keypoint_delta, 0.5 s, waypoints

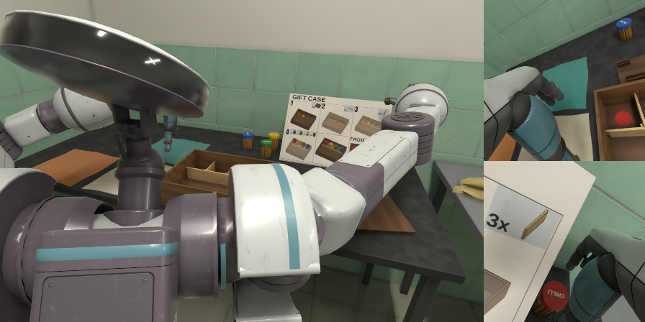R 691 446 1174, 1 100 2, 55 -3 84, 56, tips 21 6 154, 21 110 155, 9 55 93. L -244 387 977, 0 100 0, 9 0 -100, 119, tips 22 14 152, 30 -130 154, 6 -130 154. Base. Camera 1334, 1 43 90, 100 -3 0

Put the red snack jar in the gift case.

R502536501497501496502501503t500500500i500500500m500499499 L500500500
